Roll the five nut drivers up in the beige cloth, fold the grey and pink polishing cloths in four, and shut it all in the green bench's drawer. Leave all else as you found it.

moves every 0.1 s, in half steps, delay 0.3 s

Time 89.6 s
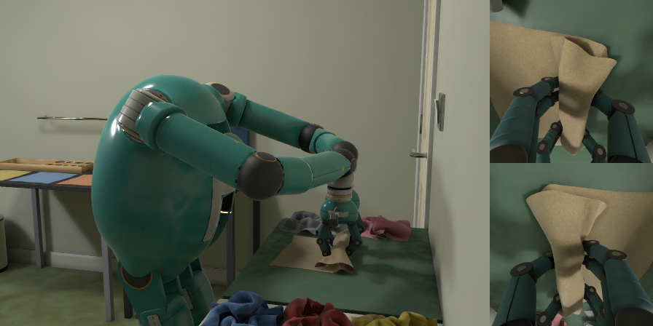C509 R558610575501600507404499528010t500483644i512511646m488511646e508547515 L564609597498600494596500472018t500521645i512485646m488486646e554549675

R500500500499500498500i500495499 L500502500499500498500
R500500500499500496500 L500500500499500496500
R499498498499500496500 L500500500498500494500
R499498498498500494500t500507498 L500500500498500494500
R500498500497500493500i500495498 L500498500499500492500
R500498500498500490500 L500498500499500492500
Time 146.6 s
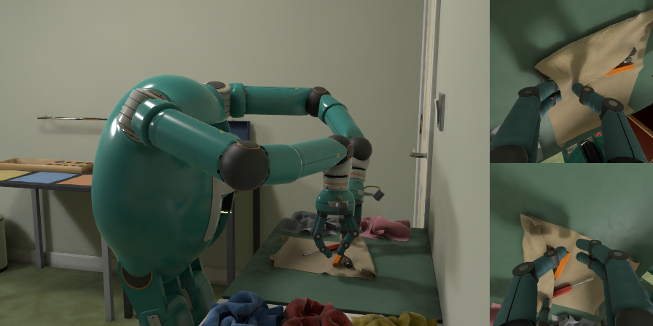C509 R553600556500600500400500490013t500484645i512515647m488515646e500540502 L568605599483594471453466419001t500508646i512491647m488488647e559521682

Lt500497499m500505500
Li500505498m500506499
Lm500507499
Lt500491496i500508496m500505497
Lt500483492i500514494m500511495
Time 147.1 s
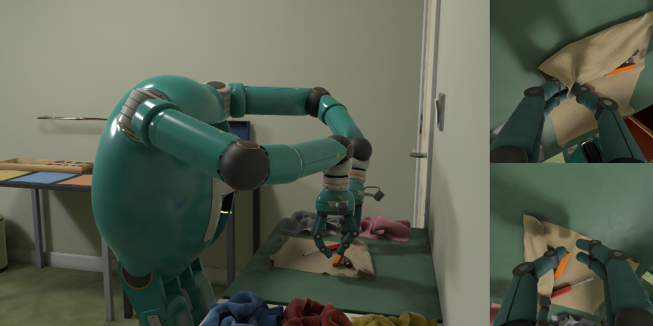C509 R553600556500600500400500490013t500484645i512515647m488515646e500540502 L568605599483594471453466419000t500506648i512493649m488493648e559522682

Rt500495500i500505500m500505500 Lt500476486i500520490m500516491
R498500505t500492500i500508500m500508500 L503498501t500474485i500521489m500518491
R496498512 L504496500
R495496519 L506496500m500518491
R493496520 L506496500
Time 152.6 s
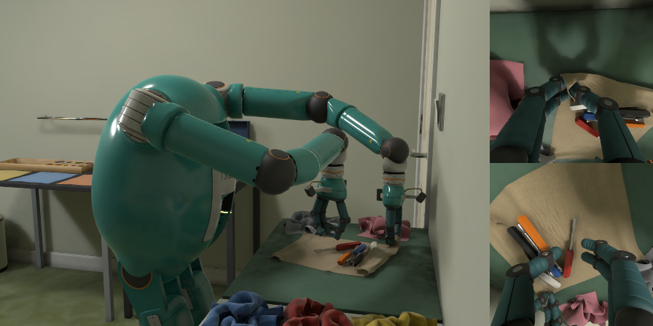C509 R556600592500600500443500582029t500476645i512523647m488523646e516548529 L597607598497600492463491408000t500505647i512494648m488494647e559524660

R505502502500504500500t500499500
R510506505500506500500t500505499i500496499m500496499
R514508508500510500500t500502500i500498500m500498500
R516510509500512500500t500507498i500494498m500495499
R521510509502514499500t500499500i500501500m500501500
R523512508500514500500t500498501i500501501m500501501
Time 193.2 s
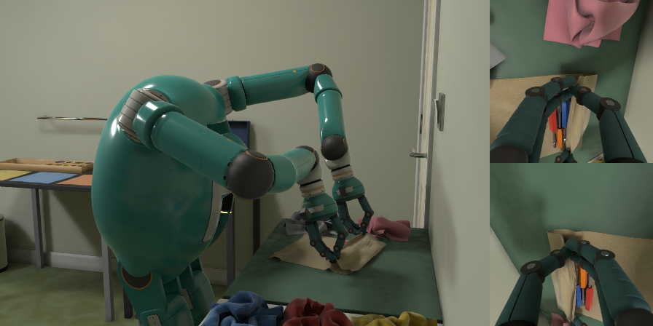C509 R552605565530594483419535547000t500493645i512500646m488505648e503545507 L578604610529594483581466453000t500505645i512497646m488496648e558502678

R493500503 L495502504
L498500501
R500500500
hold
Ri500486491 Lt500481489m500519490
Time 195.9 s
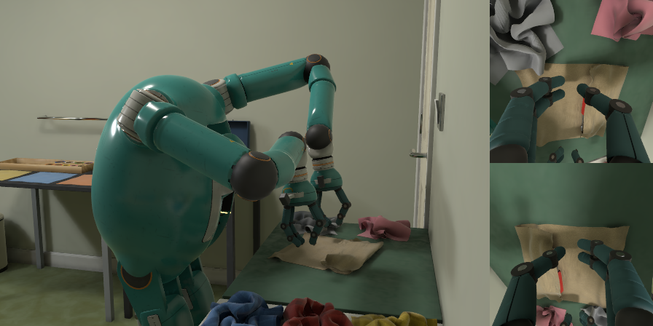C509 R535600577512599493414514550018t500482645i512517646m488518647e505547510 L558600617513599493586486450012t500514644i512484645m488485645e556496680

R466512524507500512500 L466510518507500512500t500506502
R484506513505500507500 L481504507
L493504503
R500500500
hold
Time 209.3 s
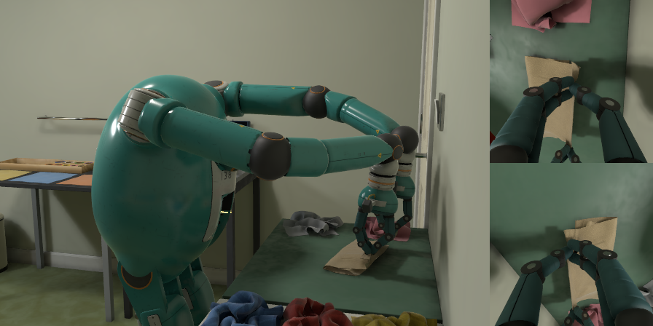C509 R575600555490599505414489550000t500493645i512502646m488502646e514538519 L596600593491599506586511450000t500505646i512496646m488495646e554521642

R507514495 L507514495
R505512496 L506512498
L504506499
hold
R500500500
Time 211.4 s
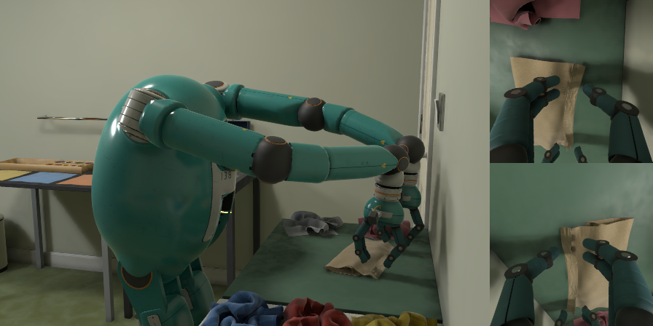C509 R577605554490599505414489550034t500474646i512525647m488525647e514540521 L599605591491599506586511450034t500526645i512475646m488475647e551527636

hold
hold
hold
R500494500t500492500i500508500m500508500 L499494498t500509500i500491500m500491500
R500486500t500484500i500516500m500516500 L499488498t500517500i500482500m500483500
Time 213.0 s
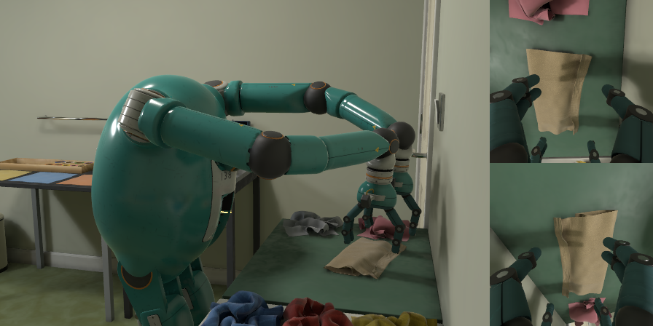C509 R574596560496600506414494550094t500444646i512555647m488555647e513536516 L593596591493600500586506450095t500556646i512445646m488445647e557514650

R489490521502500493500 L479490502495500498500
R489494515500500496500 L481496501496500500500
R493492509 L487492499
R496496506 L492494501
hold
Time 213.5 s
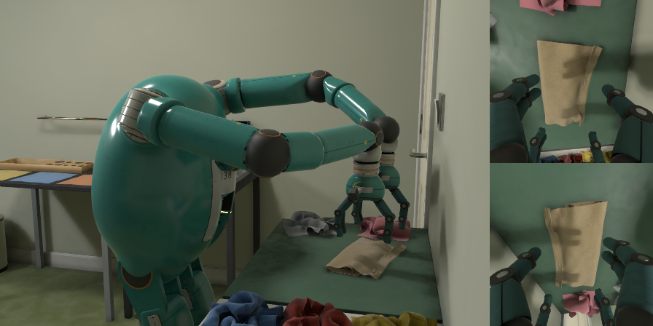C509 R571593565503600506414499550094t500444646i512555647m488555647e511536514 L586593591496600495586501450095t500557646i512445646m488445647e557507657

L500500500
hold
hold
R499502503503500501500 L498502501
R498504505503500503500 L494504500501500504500
R496506506504500505500 L492508501503500507500
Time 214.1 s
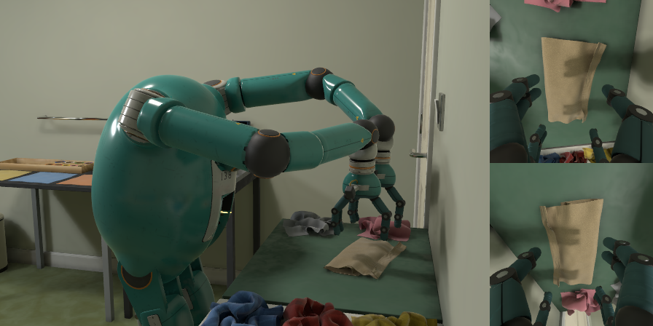C509 R570592566503600506414500550094t500444646i512555647m488555647e511536514 L585592591496600494586500450095t500557646i512445646m488445647e557506658

R495508509503500507500 L490508502505500507500
R493508509506500509500 L490508502506500509500
R493508509506500510500 L488508503506500510500
R493510509506500510500 L486510501506500509500
R494510511506500509500 L486510503506500509500
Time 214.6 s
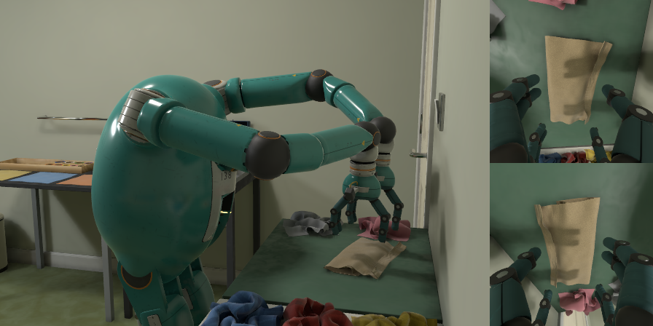C509 R569594568499600509414494550094t500444646i512555647m488555647e512537515 L583593592492600497586505450095t500557646i512445646m488445647e557508656

R493510509506500509500 L488510503506500510500
R493510509506500510500 L487510501506500510500
R493510509506500510500 L487510501506500509500
R493512509506500509500 L488512503506500509500
R496518506 L493518503
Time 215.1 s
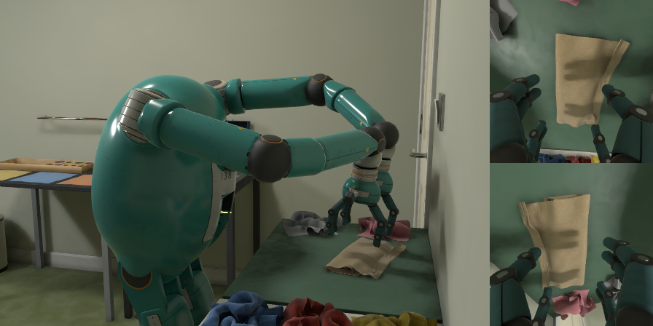C509 R567596571490598515415484550094t500444646i512555647m488555647e513540518 L579596592482598502585516450095t500557646i512445646m488445647e557512653

R499522503501500502500 L496522501
R500522500 L498522501
R500516500 L500518500
R500510500
L500502500
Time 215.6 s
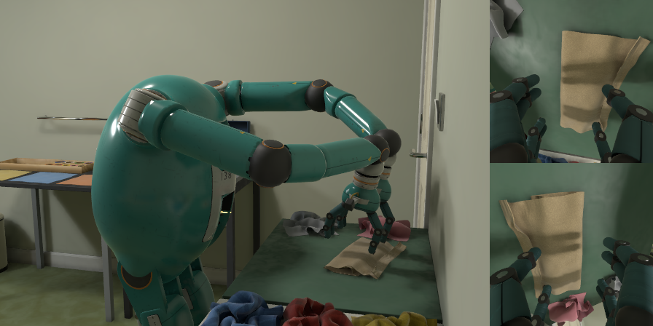C509 R566600572485597518416478549094t500444646i512555647m488555647e513542519 L577600593478597505584522451095t500557646i512445646m488445647e557515651

hold
hold
R502502499 L502504499
R503506497 L504508499
R503510497 L504510499501500502500
R505512496 L506510498
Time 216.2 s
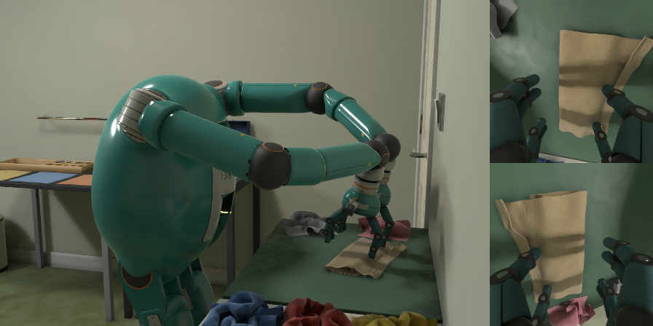C509 R566602572485597518416478549094t500444646i512555647m488555647e513543520 L577602593478597505584522451095t500557646i512445646m488445647e557517651

R507512495 L507510497
R507510495 L509510496
R509508494 L509510494
R510508494 L510508494
R511506496 L509504494
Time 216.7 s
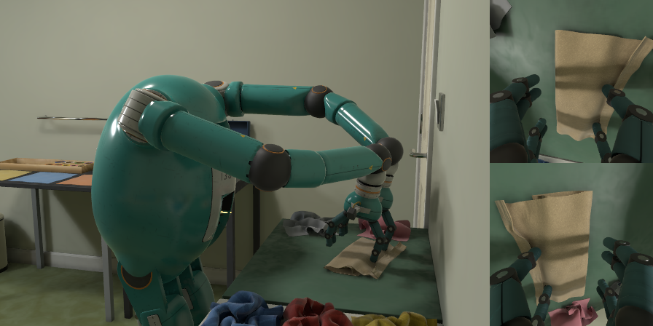C509 R567605571484597518416478549094t500444646i512555647m488555647e513544521 L578605592477597505584523451095t500557646i512445646m488445647e556520648

R507504497 L507504495
hold
R502500499
hold
hold
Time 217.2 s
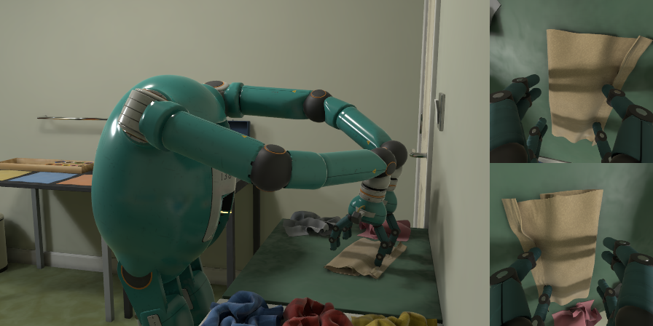C509 R569607570484597518416478549094t500444646i512555647m488555647e514544522 L580606591477597505584523451095t500556646i512445646m488445647e555523646

Rt500495500i500504500m500504500 L502500499t500503500i500497500m500497500
R501500497497500499500t500487500i500513500m500513500 L504500499499500498500t500513499i500488500m500489500
R503500497t500484500i500515500m500514500 Lt500522498i500483500m500483500
R504500499499500498500i500514499m500513500 L502500499499500498500t500518499i500485500m500485500
R502500499499500498500t500492499m500508499 L501500497499500498500t500508500
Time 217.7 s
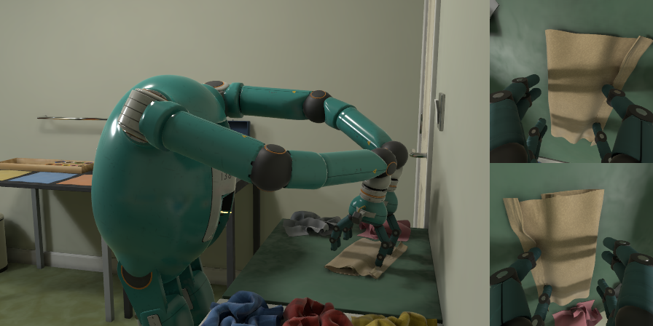C509 R569607570485597517416478549098t500442646i512557647m488557647e514544522 L581606591477597505584522451097t500558646i512443647m488443647e555522645

R501500497499500498500t500495499m500504500 L503500497499500496500
R503502497497500499500t500496499
R504502499497500497500t500499500 L504500499499498498500
L504500499497498499500
R501500497499500498500 L504500499497500497500
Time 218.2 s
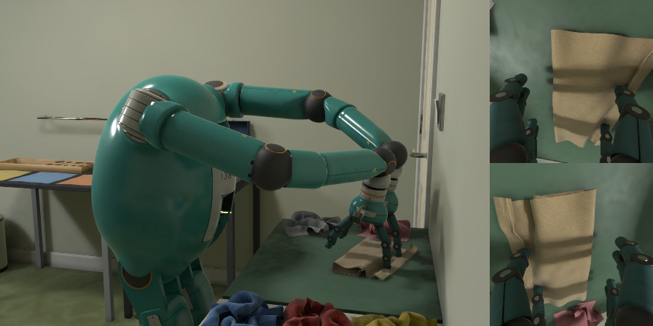C509 R570607569486598516415480549126t500425645i512573646m488574646e514544522 L581607590480598504585520451126t500576645i512426647m488426647e555522646

R503500497499500498500
R504500499499500498500 L502500499499500498500
R502500499499500498500 L503500497499500496500
R502500499499500498500
R502500499499500498500
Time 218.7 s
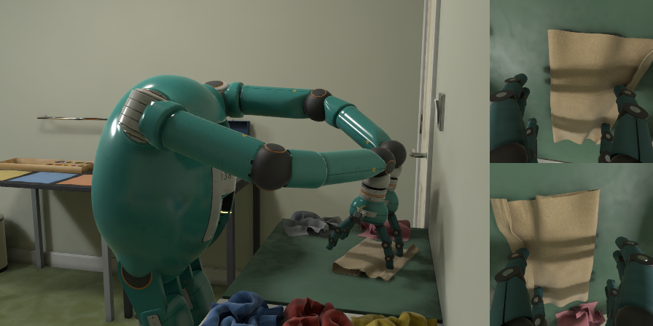C509 R571607569488598514415483550126t500425645i512574646m488574647e514544522 L582607590481598502585518451126t500575645i512426647m488426647e555521647

hold
hold
R498500501496500495500 L500500500499500496500
R496500501494500491500 L499500503496500491500
R496498501494500490500 L499498503494500490500
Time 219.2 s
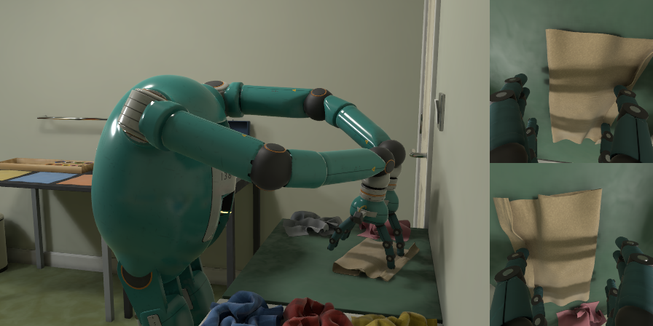C509 R571607569490598514415484550126t500425645i512574646m488574647e514544522 L582607589483598502586516451126t500575645i512426647m488426647e556521647

R498498501494500491500 L498498501494502490500
R500500500498500494500
hold
hold
hold
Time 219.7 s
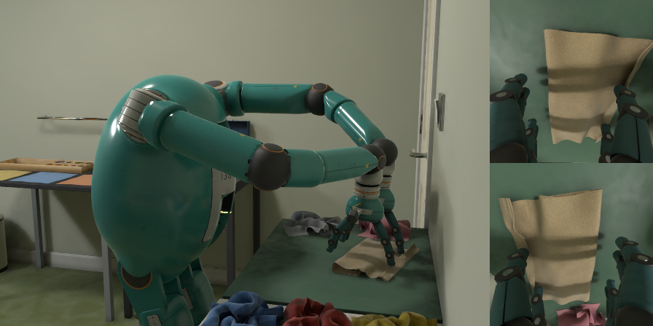C509 R571606569497600509414493550126t500425645i512574646m488574647e512543519 L582606590491600498586507450126t500575645i512426647m488426647e557518651

hold
R500500500499500498500t500509500i500491500m500492500 Lt500491500i500508500m500508500
R500502500t500512500i500487500m500488500 L500502500497500499500t500487500i500512500m500512500
R500502500497502499500t500512500i500488500m500489500 Lt500488500i500511500
R498502501497502497500t500509500i500495500m500490500 L499502503497500497500t500491499i500510499m500510499
R498502501497500497500t500506500i500495500m500496500 L499502503t500494500i500504500m500503500
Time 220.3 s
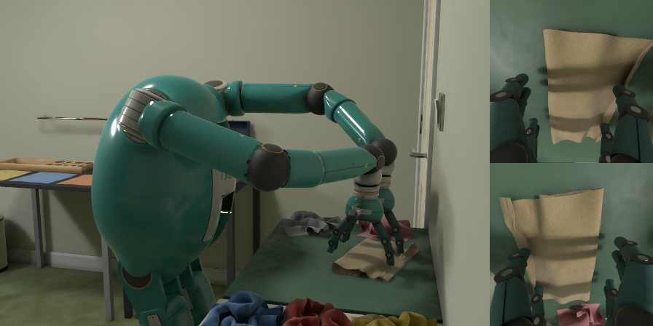C509 R571607569498600510414494550117t500432646i512566647m488567647e512544519 L582606589491600497586506449118t500568646i512433647m488433647e557517652

R498504501499500496500m500496500 L498502501499498496500t500499500i500504500m500504500
R499504503499500496500t500499501i500495501m500497501 L500502500499498496500
R500504500497500497500t500498500i500499500m500498500 L500502500496500495500t500499500
R500504500497500497500t500501500i500497500m500498500 L498504501t500499500i500502500
R498504501499500496500t500512500i500490500m500491500 L498504501499500496500t500491501i500508500m500507500
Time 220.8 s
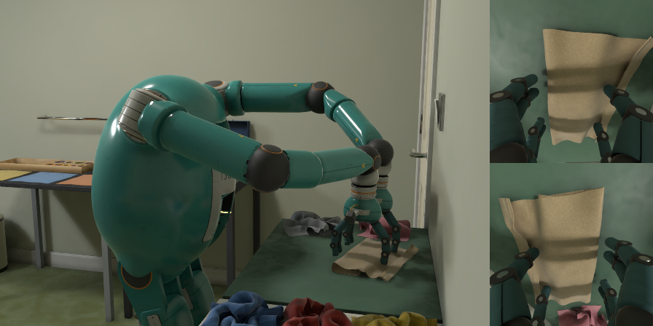C509 R571607569501600507414497551099t500441646i512557647m488558647e512544518 L582607590494600495587503450101t500560646i512442647m488442647e557516653

R500508500t500504500i500498500m500499500 L500508500499500498500t500498500i500502500m500502500
R500510500t500499499i500503499m500502499 L500510500t500489501i500507501m500508501
R500508500 L500510500t500503500i500496500m500497500
R500506500 L500506500t500504499
Ri500502500 Lm500495499
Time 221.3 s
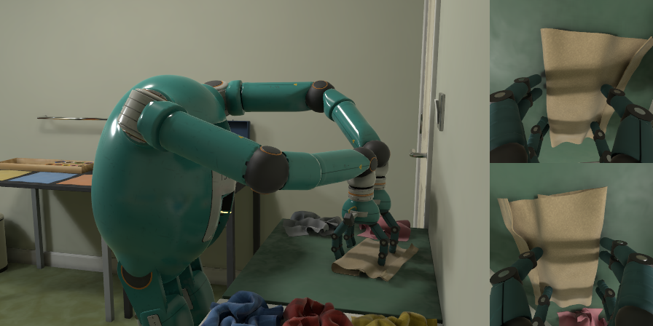C509 R571609569504600506414500551088t500446646i512551647m488553647e511545518 L582608590496600494587500450091t500555646i512447647m488446647e558516654

Rm500501500
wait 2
Rt500505500i500495500m500495500 Lt500493500i500503500m500504500
Rt500513500i500487500m500488500 Lt500486500i500511500m500512500
Ri500487500m500488500 Li500511500m500512500
Ri500487500m500488500 Li500511500m500512500
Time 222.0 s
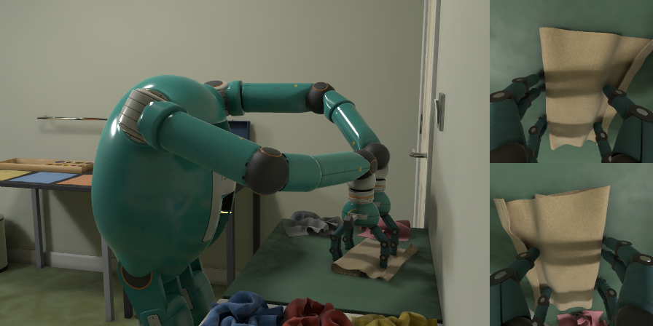C509 R571610569503600506414500551098t500442645i512557646m488557646e511545518 L582610590496600494587500450097t500558645i512444647m488443647e558517654

Rt500504500i500487500m500488500 Li500511500m500512500
Rt500503500i500488500m500488500 Lt500497500i500512500m500512500
Rt500505500i500488500m500488500 Lt500494500i500512500m500512500
Rt500507500i500488500m500488500 Lt500504500i500512500m500512500
Rt500512500i500495500m500495500 Lt500499500i500501499m500501499
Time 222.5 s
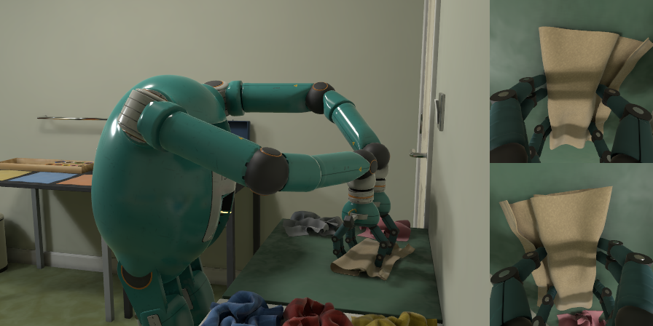C509 R571610569503600506414500551068t500454645i512540646m488540646e511545518 L582610590496600494587500450072t500547645i512457647m488457647e558517654

Rt500512500i500495500m500495500 Lt500492500i500503499m500504499
Rt500512500i500496500m500496500 Lt500484499i500506499m500506499
Rt500502500 Lt500482498i500510498m500510498
Rt500506498i500491498m500491498 Lt500485498i500511499m500511499
Rt500511497i500486497m500487497 Lt500487498i500511499m500511499
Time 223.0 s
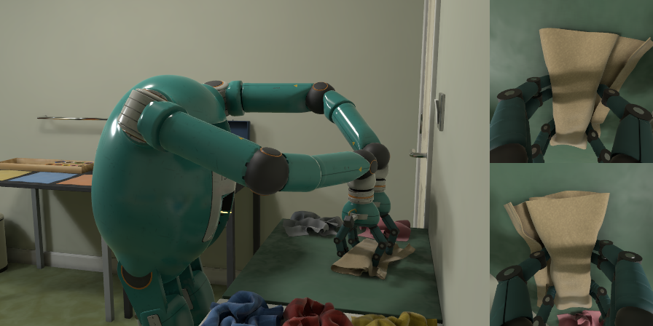C509 R571610569503600506414500551046t500466646i512530647m488529647e511545518 L582610590496600494587500450061t500544646i512465646m488466646e558517654

Rt500513497 Li500510499m500510499
Ri500490498m500490498 Lt500487498i500511498m500510498
Rm500492499 Lt500487498i500510498m500511498
Rt500502500i500497500m500495500 Lt500489498i500508499m500511498
Rt500500501i500499501m500497500
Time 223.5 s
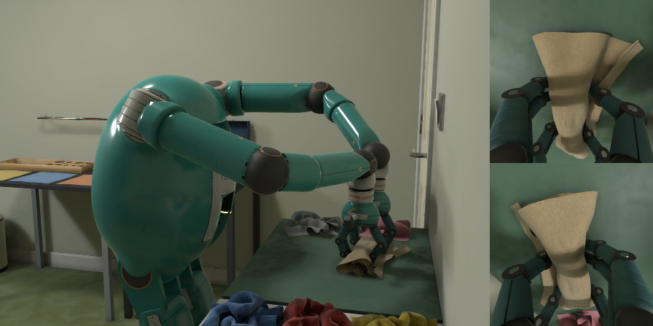C509 R571610569504600506414500551023t500477644i512517644m488519645e511545518 L582609590496600494587500450036t500529644i512477646m488475646e558517654

Rt500500501i500500501 Lt500488497i500507498m500511498
Rt500500501m500498500 Lt500490498i500506499m500510498
Lt500493499i500504500m500507499
Rt500501500m500498500 Lt500495499i500502500m500505499
Rt500501500 Lt500496500i500501500
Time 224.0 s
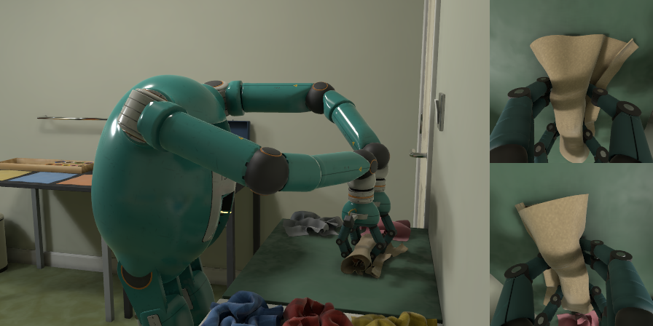C509 R571610569503600506414500551025t500475645i512517646m488518646e511545518 L582609590496600494587500450033t500528645i512480645m488477646e558517654

Ri500500501m500498500 Lt500497500m500504500
Rt500500499 Lt500498500i500500499
Li500499500m500503500
Ri500499500
Rt500501501
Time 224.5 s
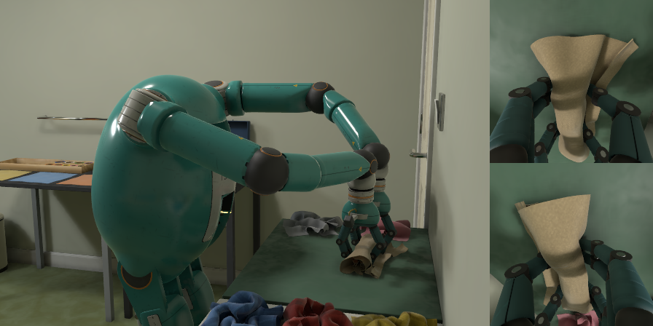C509 R571610569503600506414500551026t500474645i512518646m488518647e511545518 L582609590496600494587500450034t500529646i512480646m488477647e558517654

Rt500501501 Lt500498499
hold
hold
Lt500498500
hold
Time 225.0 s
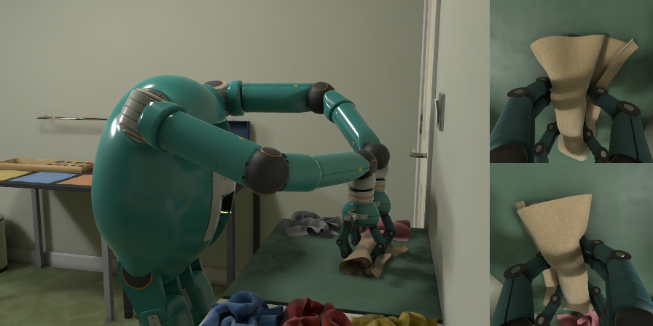C509 R571610569503600506414500551027t500473646i512518647m488518647e511545518 L582609590496600494587500450035t500530645i512479646m488477647e558517654

hold
Rt500504499i500497499m500496499 Lt500495499i500502500m500505499
Rt500508498i500494498m500493498 Lt500491498i500505499m500508498
Rt500512496i500491497m500490497 Lt500488497i500508498m500510497
Lt500488497
